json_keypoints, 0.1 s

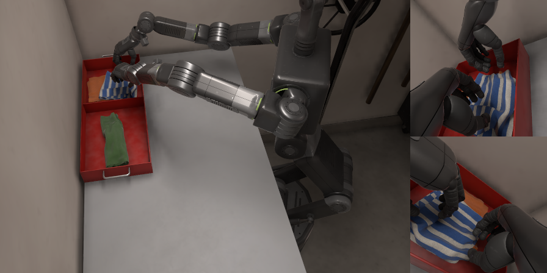R 707 -169 77, 1 8 -100, 92 40 4, 23, tips 15 28 124, 21 66 125, 4 66 125, -12 67 121, -28 69 109. L 671 -75 78, 20 -16 -97, -77 58 -25, 28, tips 15 -26 124, 21 -68 126, 4 -68 125, -12 -68 122, -27 -70 110. Base. Camera 99 1028 1234, 13 -60 -79, -98 -21 0
{"right": {"points": [705.8, -178.2, 196.4, 687.2, -177.0, 75.9, 726.6, -160.0, 77.7], "thumb": [14.9, 27.9, 123.8], "index": [21.1, 65.7, 125.0], "middle": [4.1, 65.9, 125.0], "ring": [-12.5, 67.1, 121.3], "little": [-27.9, 69.0, 109.1]}, "left": {"points": [647.5, -56.3, 194.4, 652.7, -61.2, 72.3, 689.6, -88.8, 84.3], "thumb": [14.8, -25.7, 124.3], "index": [20.9, -68.1, 125.6], "middle": [4.2, -68.4, 125.3], "ring": [-12.4, -68.2, 121.8], "little": [-27.2, -70.4, 109.5]}, "base": [0.0, 0.0, 0.000]}

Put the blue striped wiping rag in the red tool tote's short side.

{"right": {"points": [702.5, -179.4, 209.5, 686.2, -177.0, 88.7, 725.8, -159.9, 91.4], "thumb": [15.0, 27.6, 123.9], "index": [21.1, 65.8, 125.0], "middle": [4.1, 66.0, 125.0], "ring": [-12.5, 67.2, 121.3], "little": [-27.8, 69.2, 109.0]}, "left": {"points": [643.8, -50.1, 207.7, 655.6, -59.9, 86.3, 691.6, -87.0, 101.3], "thumb": [14.8, -25.9, 124.3], "index": [20.7, -68.9, 124.7], "middle": [4.2, -69.0, 125.0], "ring": [-12.4, -68.6, 121.1], "little": [-27.2, -70.6, 109.6]}, "base": [0.1, -0.1, 0.000]}
